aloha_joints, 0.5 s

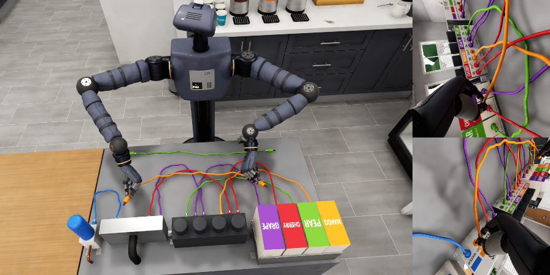R joints 105 65 -124 101 69 -27 -54, 618 -358 972, 69 -40 -60, 18 90 -39, 0, tips 14 47 122, 15 64 127, 7 45 63, -10 43 56, -22 42 51. L joints 92 51 -113 119 18 -62 27, 582 226 972, 56 55 -61, -64 76 10, 0, tips 15 -39 123, 16 -57 126, 7 -45 63, -10 -43 56, -22 -42 51. Torso joints 724. Base. Camera 1167 -15 2052, -62 2 -79, 5 100 -2
[1.597, 0.882, -1.980, 2.071, 0.307, -1.078, 0.465, 0.00, 0.015, -0.039, 0.123, 0.016, -0.057, 0.126, 0.007, -0.045, 0.063, -0.010, -0.043, 0.056, -0.022, -0.042, 0.051, 1.829, 1.128, -2.167, 1.762, 1.203, -0.476, -0.941, 0.00, 0.014, 0.047, 0.122, 0.015, 0.064, 0.127, 0.007, 0.045, 0.063, -0.010, 0.043, 0.056, -0.022, 0.042, 0.051, 0.724, 0.000, 0.000, 0.000]

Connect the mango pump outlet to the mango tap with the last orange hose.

[1.637, 0.735, -2.004, 1.928, 0.392, -0.749, 0.249, 0.00, 0.021, -0.079, 0.099, 0.026, -0.012, 0.097, 0.007, -0.045, 0.063, -0.010, -0.043, 0.056, -0.022, -0.042, 0.051, 1.768, 1.123, -2.090, 1.676, 1.451, -0.454, -1.150, 0.00, 0.021, 0.081, 0.099, 0.027, 0.011, 0.096, 0.007, 0.046, 0.063, -0.011, 0.042, 0.056, -0.022, 0.042, 0.051, 0.724, 0.000, 0.000, 0.000]
